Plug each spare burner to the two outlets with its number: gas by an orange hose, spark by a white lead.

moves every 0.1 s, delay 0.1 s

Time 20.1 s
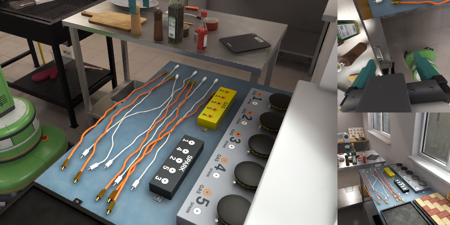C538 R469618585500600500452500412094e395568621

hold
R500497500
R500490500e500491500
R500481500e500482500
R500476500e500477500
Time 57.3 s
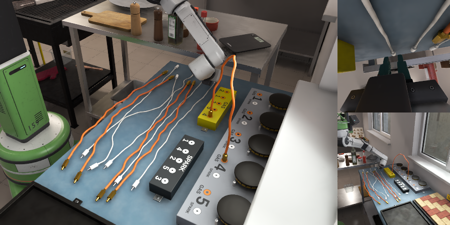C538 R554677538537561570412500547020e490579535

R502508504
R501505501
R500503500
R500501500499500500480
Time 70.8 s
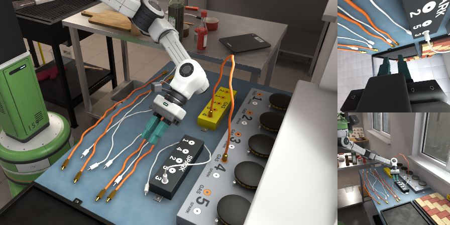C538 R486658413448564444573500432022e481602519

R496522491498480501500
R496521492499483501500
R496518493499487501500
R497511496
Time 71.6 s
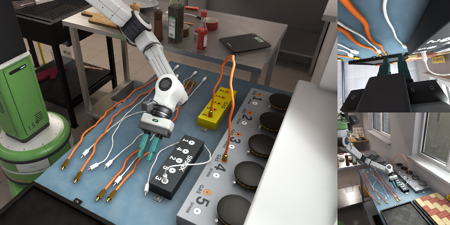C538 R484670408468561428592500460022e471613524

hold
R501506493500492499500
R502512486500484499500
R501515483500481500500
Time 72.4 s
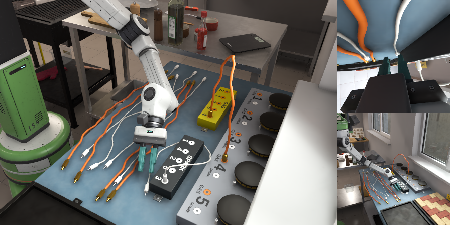C538 R485677400490562422599500487022e468616522

R497505494
R493502495500503499500
R487501495501507500500
R484500496500510500500e502499493
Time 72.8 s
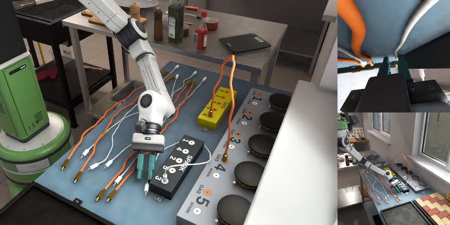C538 R484680397492561421599500490022e466619519

R486499497500510500500e501499495
R494499499e500500497
R502499501e500500498
hold
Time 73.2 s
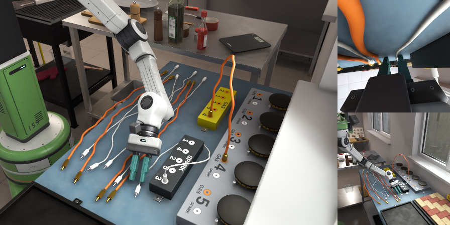C538 R478680396482562423597500477022e467618516

hold
R500500500
hold
hold
R501500499500494500500
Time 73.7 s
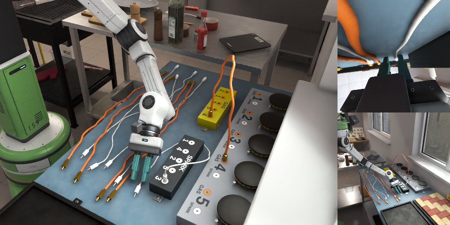C538 R480680396482561423597500477022e467618516

R502500497501487500500
R501500495500483500500
R500499493500484500500e508493499
R499499490500490500500e502499495
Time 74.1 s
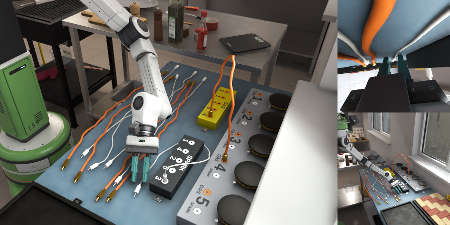C538 R480680395496562421600500495022e468616517

R499499489500497500500e498504491
R498501491500507500500e496505489
R499500492500514500500e494506488
R499500495500511500500
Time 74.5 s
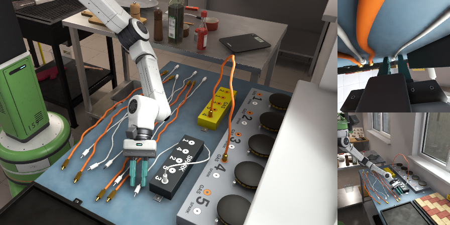C538 R480680391495562422600500494022e468617514

R498501497
hold
hold
R500500500500500500478
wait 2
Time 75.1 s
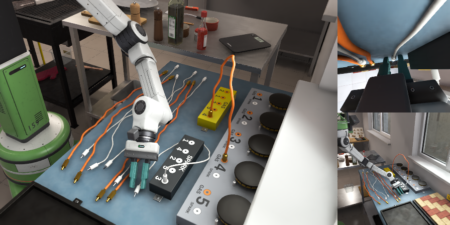C538 R479680390490562422599500487022e467618512

hold
hold
hold
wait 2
R500497500
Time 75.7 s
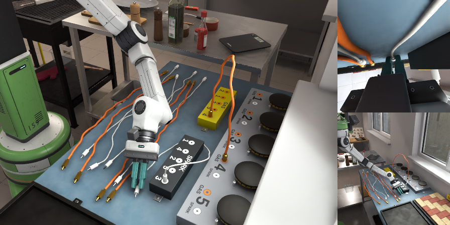C538 R479680389490562422599500487011e467618512

R500493500
R500484500502503500500
R501475501505506499500
R502467502508510498500
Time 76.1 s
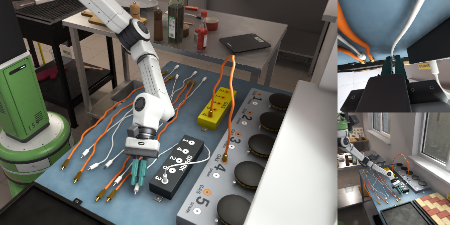C538 R480676390488563424599500485011e469616512

R502463504511513497500e536459491
R503462507513515497500e535455488
R505463511513515496500e530456488
R508466514512515496500e524459491
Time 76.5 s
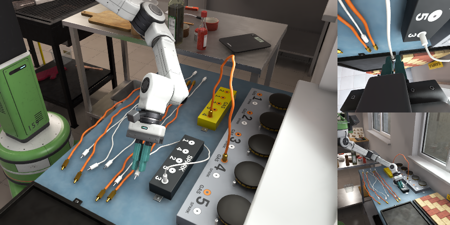C538 R481661392479575438594499467011e483601509

R510468518512515495500
R512472522512515494500
R514475525512515493500
R516480528511515493500
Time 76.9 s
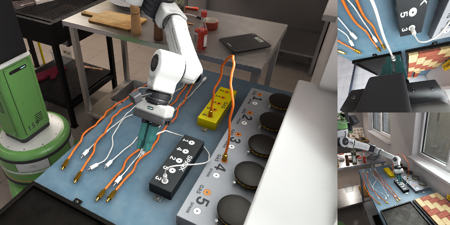C538 R485649400474586457585499447011e492584506

R518485529511514493500
R519490531510514492500e508473503
R519493532510515491500
R519496533509515490500
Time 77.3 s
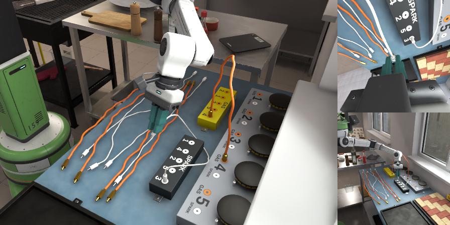C538 R493643412477594476572500431011e496573507

R520499533509514490500
R522500532508514489500e504480507
R523500531508515489500e504478505
R525499529507515489500
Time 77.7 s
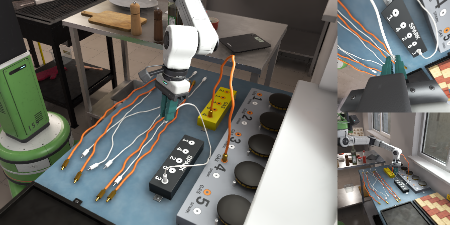C538 R500642424486599490558499419011e498564510

R527500527507515489500
R529500523506514488500
R531500519505514487500
R535499513504514487500e501487500
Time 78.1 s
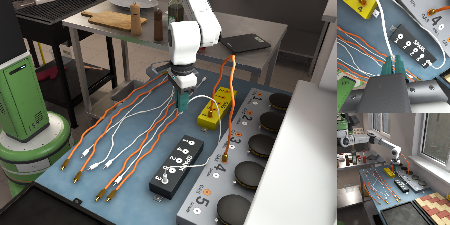C538 R513643437504600501537500407011e499558513

R537499506504515487500e501488495
R537499498504515487500e501491489
R536500491503515487500e501493485
R535501486501514487500
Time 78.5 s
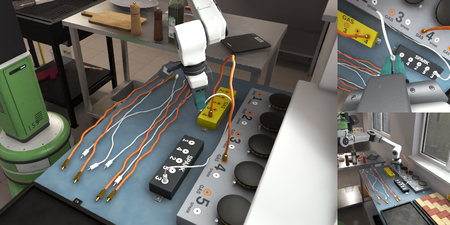C538 R528642438523597504516500401011e499553511

R534503484500514486500
R532508483500515486500
R530514484500515486500e499508485
R526521486499515487500e498512490
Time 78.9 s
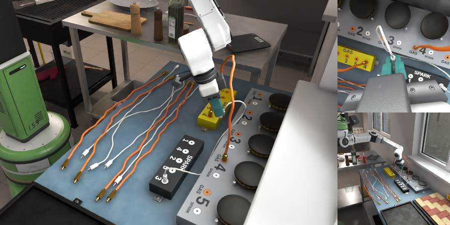C538 R542645432541591498495500400011e499554505

R521527488497514487500e498517492
R515533492497514487500e497521498
R510534494497514488500e497523499
R505529497497509492500e497520498
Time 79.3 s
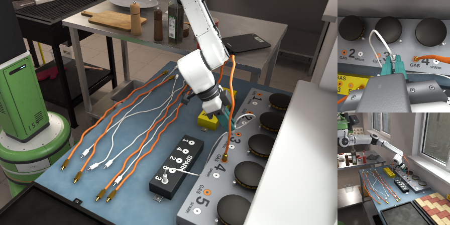C538 R551656427556582486474501403011e498560501

R501524499498504496500
R499513499
hold
hold
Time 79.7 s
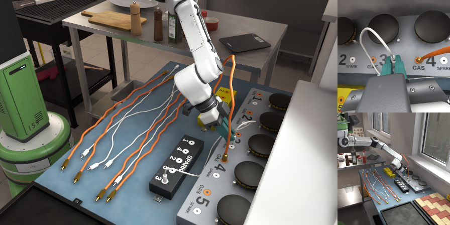C538 R552665427559578481469500405011e497567500

hold
R499503501
R498506502
R499507502
R500506501
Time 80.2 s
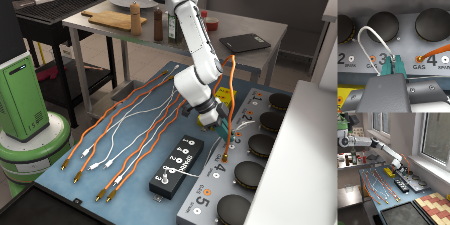C538 R551666427559578481469500405011e497568500

R500506500
R499507500
hold
R499502501
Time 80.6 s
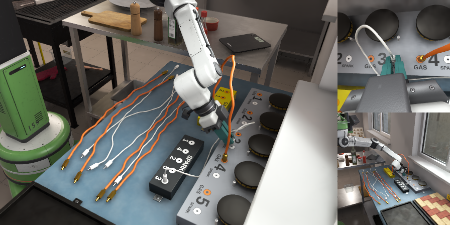C538 R552669427559578480469500405011e496570500

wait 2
R498505501501500500500
R498508501501500499500
R497510501
R497510501500500500500
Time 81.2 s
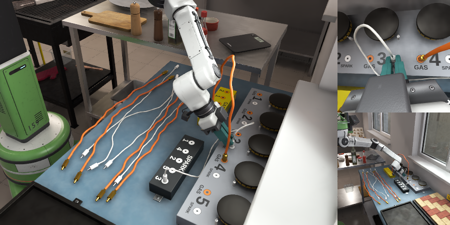C538 R551670427560577480469500405011e496572499

R497512501
R497515501e498506493
Re498506493
R496515501
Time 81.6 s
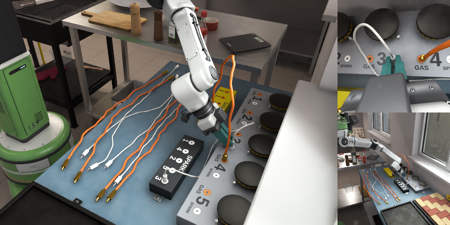C538 R552670427562575480469500405011e496572499

hold
hold
R497507501
R499500501502500506500
R499498501
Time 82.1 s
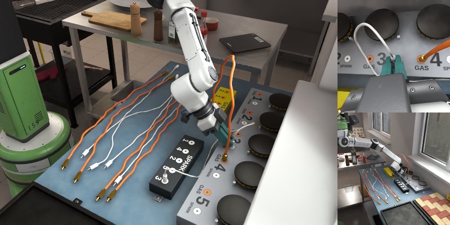C538 R552670427563575480469500405011e496572499

hold
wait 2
R499498501500500500511
hold
hold
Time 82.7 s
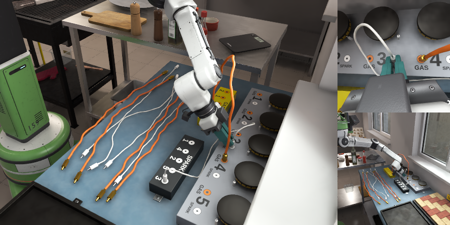C538 R552670427559578481469500405011e496571499

hold
R499499500
hold
hold
hold
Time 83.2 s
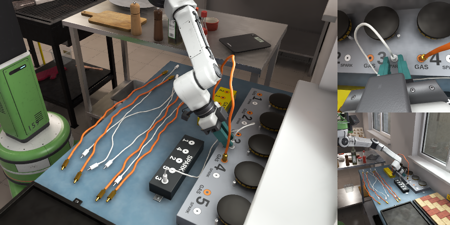C538 R551670427559578481469500405022e496571500

R495489503
R490478506500501501500e506480512
R486469509501503503500
R483468512502506506500
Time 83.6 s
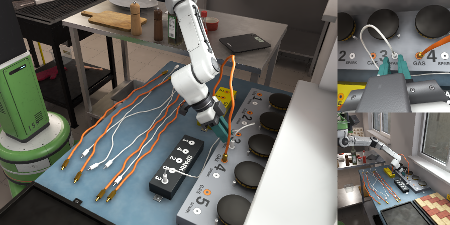C538 R549664429558579480468500405022e497567502

R483469515504510509500
R485474516505512510500
R491485510503508507500e499493522
R496494503501503504500e497517519
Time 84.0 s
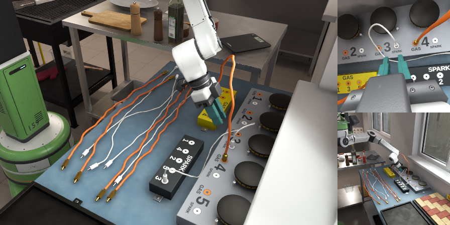C538 R542653435546586478455501410022e499554512

Re495529518
Re493534518
Re491535517
Re490535513
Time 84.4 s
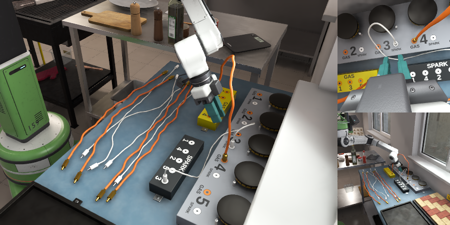C538 R542652435544587478455500411022e497564520

Re488535512
Re487536509
Re485536507
Re484535504
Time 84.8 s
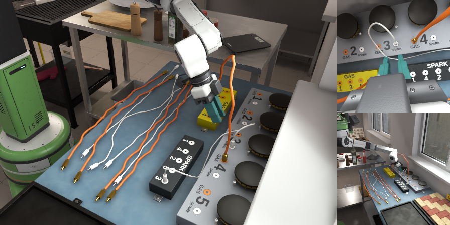C538 R542652435544587478455500411022e492579525

R499498501500501500503e485531503
R494492509503506504500e492513509
R489484518505511508500
R487480524507513511500
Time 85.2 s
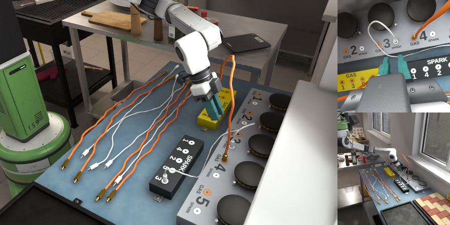C538 R540650438539589478450500414022e487590527

R487483526508514512503
R487486528509514511500
R488488529509514511500
R488491530509514510500
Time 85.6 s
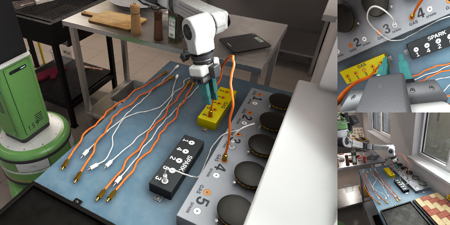C538 R535643449521596482434501425025e488583534

R489493531510514510500
R490495532511514509500
R491495532511513508500e503483508
R491497533511513508500
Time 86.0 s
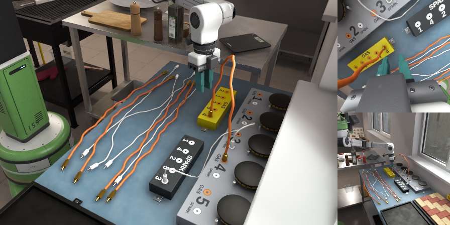C538 R530640462505600494420500440025e489578538

R492499533512514508500
R492501533513514507500e504483503
R493502533513514506500e504482503
R494503533513513505500e502485504
